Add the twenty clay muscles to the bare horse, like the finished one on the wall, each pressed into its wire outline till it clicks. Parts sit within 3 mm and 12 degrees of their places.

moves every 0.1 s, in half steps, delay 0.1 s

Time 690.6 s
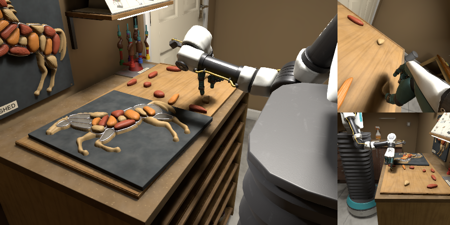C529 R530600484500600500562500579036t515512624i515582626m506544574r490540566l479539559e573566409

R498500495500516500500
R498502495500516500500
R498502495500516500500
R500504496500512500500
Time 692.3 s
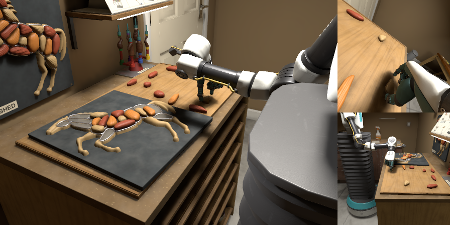C529 R530607484500600500562500578037t515511624i515583626m506544574r490540566l479539559e572567407

hold
hold
hold
Rt500505500i500489500
hold
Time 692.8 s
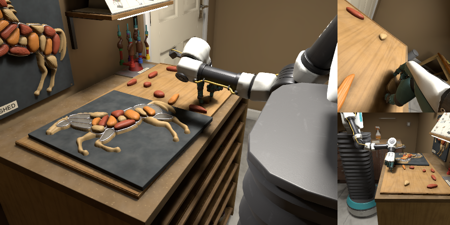C529 R530609484500600500562500578037t515511624i515583626m506544574r490540566l479539560e572567407

Rt500505500i500495500
Rt500504500i500497500
Rt500499500
Rt500503500i501493499m500500499r500500499l500500499
Rt501508499i502489498m500500497r500500497l500500497
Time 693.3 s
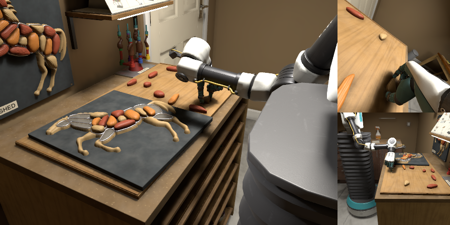C529 R530609484500600500562500578028t515516624i515574626m506544574r490540566l479539560e572567407

Rt501510499i501491498
R500490496t501511498i501491498m500500497r500500497l501500497
R500478496m500500497r500500497l501501498
R501466498m500500497r500500497l501501498
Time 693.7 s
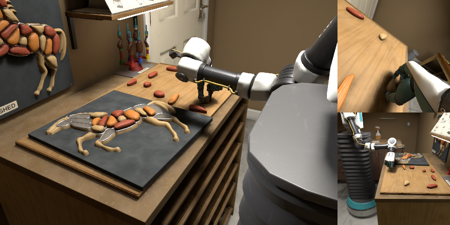C529 R530608484500600500562500578027t515516624i515572625m507544571r490540563l479539556e572567407

R500458500t501510499i501490498m500500497r500500497l500500498
R501460498
R499468497t501509499m500500497r500501497l500500498
R501480498
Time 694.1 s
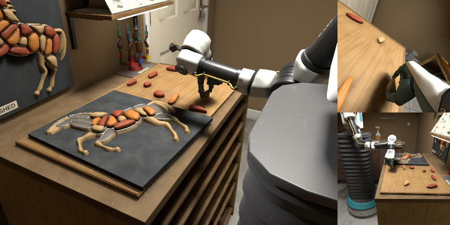C529 R530602484500600500562500578026t515517624i515572625m507544567r491540559l479540554e572566409

Rt501510499m500500497l500501498
R501494498
Rm500501498r499501499l500501499
hold
